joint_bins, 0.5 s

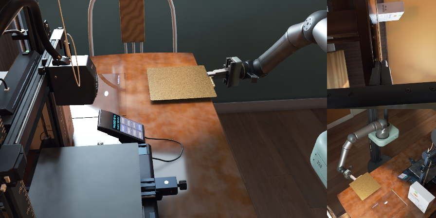R joints 95 84 15 61 69 88 -53, 288 -576 17, 98 21 1, -1 0 100, 1. Torso joints 490. Camera 587 505 646, -9 -81 -58, -99 10 1

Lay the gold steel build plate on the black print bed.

129 116 131 140 130 126 128 0 128
